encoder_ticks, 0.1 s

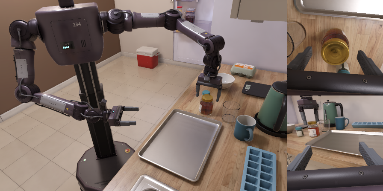R joints 21 14 -76 81 3 16 -156, 389 235 86, 31 95 0, 95 -31 0, 100. L joints 50 87 -65 69 -75 3 -152, 362 635 101, 0 0 -100, -71 -71 0, 96. Torso joints 885. Camera 1154 148 684, -83 15 -53, 22 97 -7
2288,2204,1188,2968,2079,2229,276,100,2620,3032,1306,2837,1194,2084,314,96,885

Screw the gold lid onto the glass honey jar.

2288,2204,1188,2968,2079,2229,276,100,2624,3035,1310,2838,1186,2082,312,96,885
